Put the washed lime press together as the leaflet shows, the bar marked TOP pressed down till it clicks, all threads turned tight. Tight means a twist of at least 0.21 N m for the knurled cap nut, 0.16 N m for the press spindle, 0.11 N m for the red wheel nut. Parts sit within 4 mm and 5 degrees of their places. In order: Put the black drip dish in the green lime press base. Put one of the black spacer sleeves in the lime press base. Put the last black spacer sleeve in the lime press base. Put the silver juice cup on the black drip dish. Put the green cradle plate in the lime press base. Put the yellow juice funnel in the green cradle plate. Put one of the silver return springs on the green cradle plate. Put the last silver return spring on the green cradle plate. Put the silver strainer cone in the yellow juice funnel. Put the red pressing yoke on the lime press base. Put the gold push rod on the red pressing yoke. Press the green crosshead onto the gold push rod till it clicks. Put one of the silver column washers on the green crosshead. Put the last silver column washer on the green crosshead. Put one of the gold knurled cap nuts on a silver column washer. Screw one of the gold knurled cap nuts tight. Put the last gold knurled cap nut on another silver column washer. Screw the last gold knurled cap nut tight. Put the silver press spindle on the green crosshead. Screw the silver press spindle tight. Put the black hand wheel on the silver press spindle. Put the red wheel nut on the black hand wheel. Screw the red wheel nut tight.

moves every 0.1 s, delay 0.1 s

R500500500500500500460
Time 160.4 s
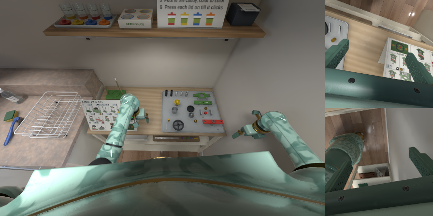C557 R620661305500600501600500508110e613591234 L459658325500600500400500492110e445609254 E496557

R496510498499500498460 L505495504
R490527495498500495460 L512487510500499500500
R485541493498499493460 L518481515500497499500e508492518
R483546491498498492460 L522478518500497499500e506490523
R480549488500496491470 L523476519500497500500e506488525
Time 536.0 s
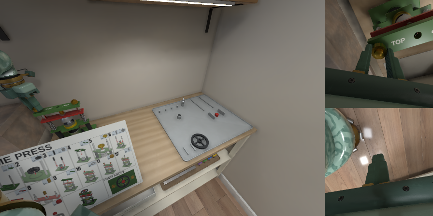C538 R576740227511598517591483537000e566618193 L348581350500600500598500479027e373540284 E520538

hold
hold
L500499500500476500509
L500499500500453500500
L500499500500441500500
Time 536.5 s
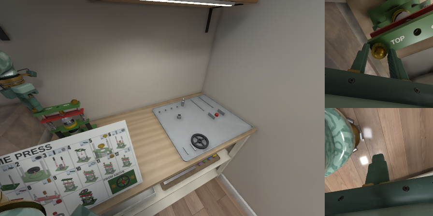C538 R576740227511598517591483537000e566618193 L348581350500600500599500489036e373541284 E520538

L501500500500439500500
L501500500501438500500
L500499500501438501500
L500499499500438501500
L500500500500438500500
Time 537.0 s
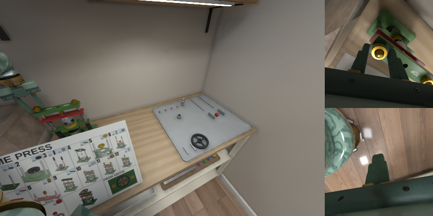C538 R576740227511598517591483537000e566618194 L348581350500600501554499584036e373540284 E520538

L500500500500438500500
L500499500500438500500
L500499499500438500500
L500500499500438501500
L500500499500438501500
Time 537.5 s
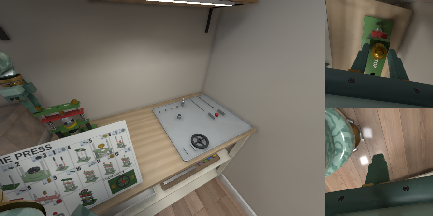C538 R576740227511598517591483537000e566618193 L348581350500600500448499585036e373541284 E520538

L500499500500438500500
L500499500500438500500
L500500500500438500500
L501500500500438500500
L501500500500438500500
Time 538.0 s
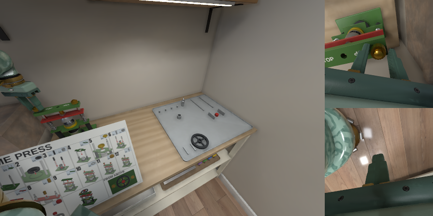C538 R576740227511598517591483537000e566618193 L348581350500600500400500490036e373541284 E520538

L501499500500438501500
L500499499500438501500
L500499499501438500500
L500500499501438500500
L500500500500438500500
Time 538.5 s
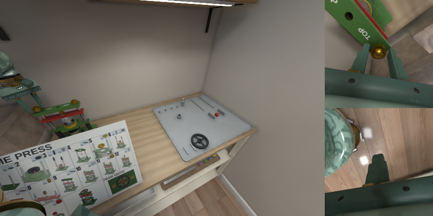C538 R576740227511598517591483537000e566618193 L348581350500600500466500406036e373541284 E520538

L500500500500446500481
L501499500500487500500
L500499499500533500500
L500499499500557500500
L500499499500562500500
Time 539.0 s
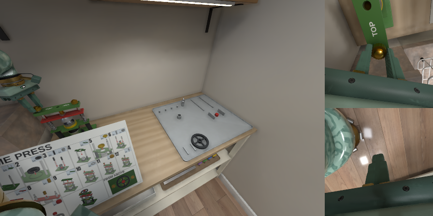C538 R576740227511598517591483537000e566618193 L348581350500600500488500401027e373541284 E520538

L500500499500563500500
L500500499500562500500
L500500499499561500500
L500500499499562499500
L500500499499562499500
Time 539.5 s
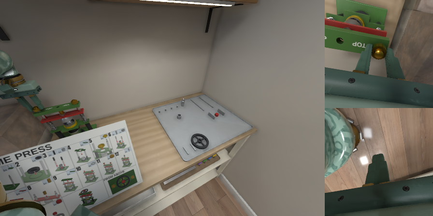C538 R576740227511598517591483537000e566618193 L348581351499600500405499468027e373541284 E520538

L500500499500562500500
L500500499500562500500
L500500499499562500500
L500500499499562500500
L500500499500561499500e498498499
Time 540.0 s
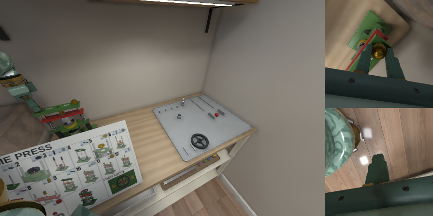C538 R576740227511598517591483537000e566618193 L348581351499600500430499571027e373541284 E520538

L500500499500561499500
L500500499499562500500
L500500499499562500500
L500500499500562500500
L500500499500562500500
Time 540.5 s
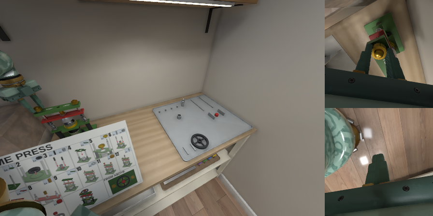C538 R576741227511598517591483537000e566618194 L348581351500600501533500594026e373541284 E520538

L500500499500562500500
L500500499499562499500
L500500499499561499500
L500500499500561500500
L500500499500558500500
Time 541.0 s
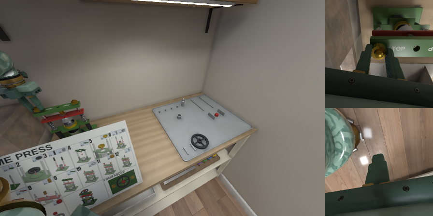C538 R576741227511598517591483537000e566618194 L348581351500600500599500512026e373542284 E520538

L500500499500537499500
L500500499500515499500
hold
hold
L500500499500474500510
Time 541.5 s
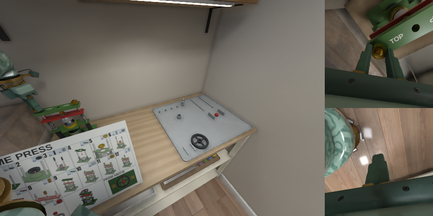C538 R576741227511598517591483537000e566618194 L348581351500600501595500468026e373542284 E520538

L500500499500450500500
L500499500500438500500
L500499500500438500500
L501499500500438500500
L501500500500438500500
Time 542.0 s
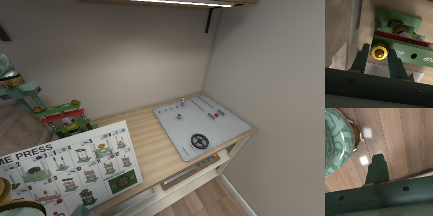C538 R576741227511598517591483537000e566618194 L348581351500600501584499555036e373542284 E520538

L500499500500438500500
L500500500500438501500
L500500499499437501500
L500500499500437500500
L500499500500438500500
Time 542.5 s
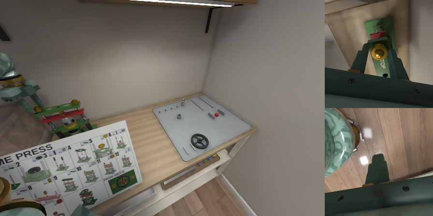C538 R576741227511598517591483537000e566618194 L348581351499600500486500599036e373542284 E520538

L500499500500438500500
L501500500500438500500
L500500499500438501500
L500499499500438501500
L500499500500438500500
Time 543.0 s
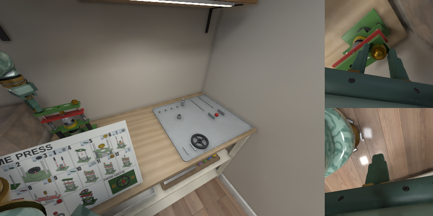C538 R576741227511598517591483537000e566618194 L348581350499600500405499531036e373542284 E520538

L501500500500438500500
L500500500500438500500
L500499499500438501500
L500499499500438501500
L500499500501438500500
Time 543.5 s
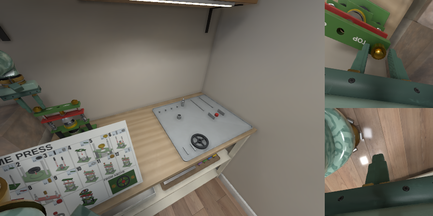C538 R576741227511598517591483537000e566618194 L348581350500600499431499428036e373542285 E520538

L500500500501438500500
L500500499500438500500
L501499500500446500481
L501499500500488500500
L500500499500534500500
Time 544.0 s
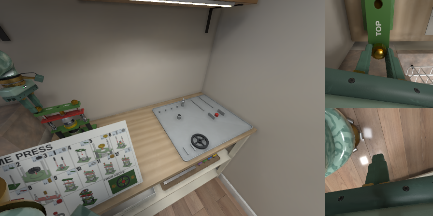C538 R576741227511598517591483537000e566618194 L348581351501600500525500403027e373542284 E520538

L500500499500557500500
L500500499500562500500
L500500499500563500500
L500500499499563500500
L500500499499562500500
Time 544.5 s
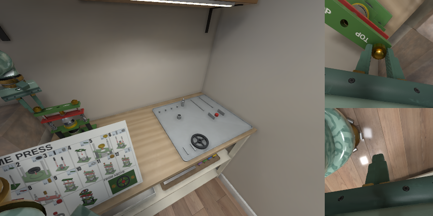C538 R576741227511598517591483537000e566618194 L348581351500600500430500428026e373542284 E520538

L500500499500562499500
L500500499500562499500
L500500499499562500500
L500500499499563500500
L500500499500562500500
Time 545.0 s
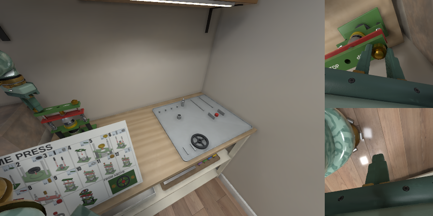C538 R576741227511598517591483537000e566618194 L348581351499600500405499532026e373542284 E520538

L500500499500562499500
L500500499499562499500
L500500499500562500500e499498499
L500500499500562500500
L500500499499562500500
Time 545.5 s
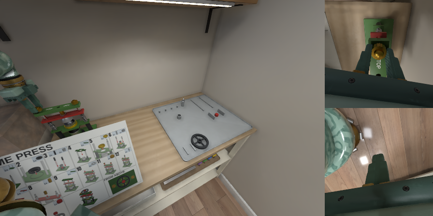C538 R576741227511598517591483537000e566618195 L348582351500600501487499599026e373542284 E520538

L500500499499563500500
L500500499500563499500
L500500499500562499500
L500500499500562500500
L500500499500562500500e499498499
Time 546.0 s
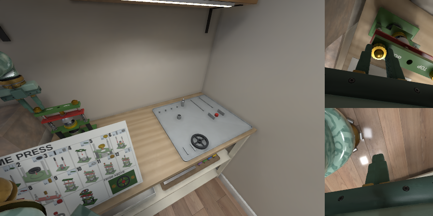C538 R576741227511598517591483537000e566618195 L348582351500600501584499554026e373543284 E520538

Re501501497 L500500499499562500500
L500500499499558500500e499500501
L500500499500538500500
hold
hold
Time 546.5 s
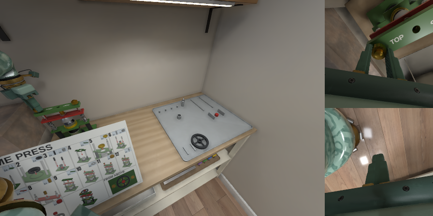C538 R576741227511598517591483537000e566618194 L348582351500600501595500468026e373542284 E520538

hold
L500500499500475500510
L500500499500450500500
L500500499500438500500
L500499500500438500500
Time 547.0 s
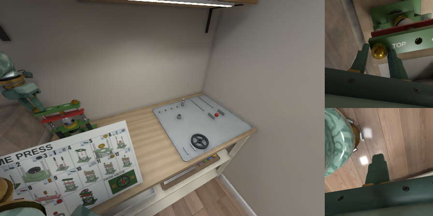C538 R576741227511598517591483537000e566618195 L348582351500600501599500513036e373542284 E520538

L500499500500438500500
L500500500500438501500
L500500500500438501500
L500499500500438500500
L501499500500437500500
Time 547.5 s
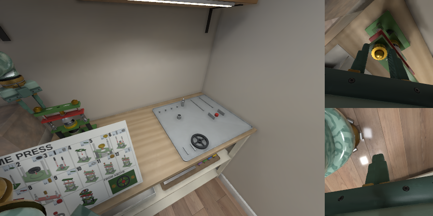C538 R576741227511598517591483537000e566618195 L348582351500600501532500595036e373542284 E520538

L501500499500437500500
L500500499500438501500
L500499499500438501500
L500499500500438500500
L500500500500438500500
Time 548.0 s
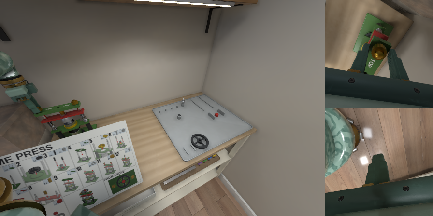C538 R576741227511598517591483537000e566618195 L348582351499600500428499569036e373542284 E520538

L500500500500438500500
L501499500500438500500
L501499499500438500500
L500500499500438501500
L499500500500438501500
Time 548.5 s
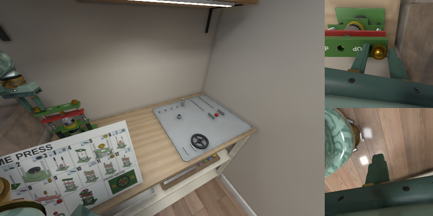C538 R576741227511598517591483537000e566618194 L348582350500600499406500465036e373542285 E520538

L500499500500438500500
L501499500500438500500
L500499499500438501500
L500500499500438501500
L500500500501446500481
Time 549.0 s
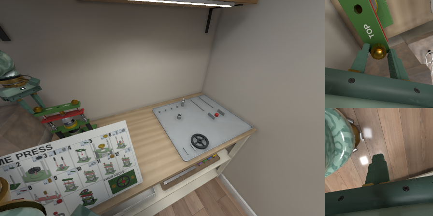C538 R576741227511598517591483537000e566618194 L348582350500600499491499400036e373542285 E520538

L500500500501487500500
L500499500500533500500
L500499499500558500500
L500499499500562500500
L500499499500563500500
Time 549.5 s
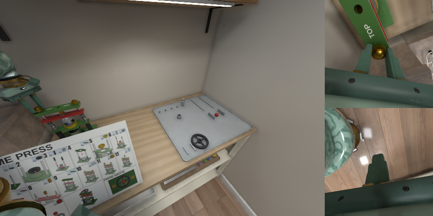C538 R576741227511598517591483537000e566618194 L348582351500600500469500405027e373542284 E520538

L500499499499562499500
L500499499499562500500
L500499499500562500500
L500499499500562500500
L500499499500562500500
